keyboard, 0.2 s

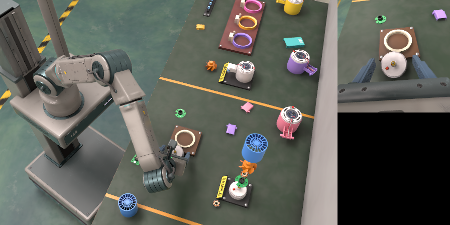R 23 1103 611, 25 62 75, 95 0 -32, 79. Base. Camera 1140, 0 82 58, 100 0 0

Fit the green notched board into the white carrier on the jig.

> d1 f4 w1
